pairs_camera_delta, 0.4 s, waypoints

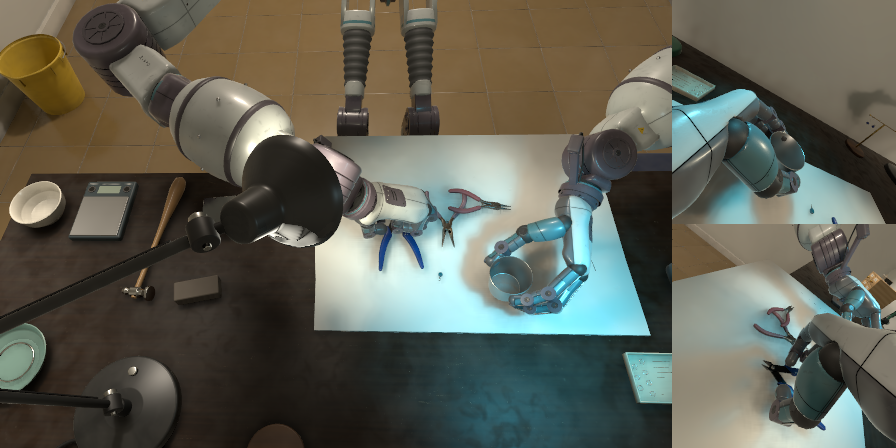R 114 15 818, 8 49 87, 99 -13 -2, 19, tips 24 30 133, 25 85 136, 8 55 79. L 281 90 710, -82 51 27, -34 -81 48, 54, tips 22 -20 153, 30 -94 154, 6 -95 153. Camera 741, -5 -50 -87

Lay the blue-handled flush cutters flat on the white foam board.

R: position x=+0 y=+3 z=+5 rotation rx=-0.1 ry=-0.7 rz=-1.3 grip=-2 thumb thumb_x=-1 thumb_y=+1 thumb_z=+0 index index_x=+0 index_y=-2 index_z=-1 middle middle_x=+0 middle_y=+0 middle_z=+4 | L: position x=+0 y=+0 z=+0 grip=-15 thumb thumb_x=+1 thumb_y=-9 thumb_z=-1 index index_x=+0 index_y=+7 index_z=-1 middle middle_x=+0 middle_y=+2 middle_z=+0
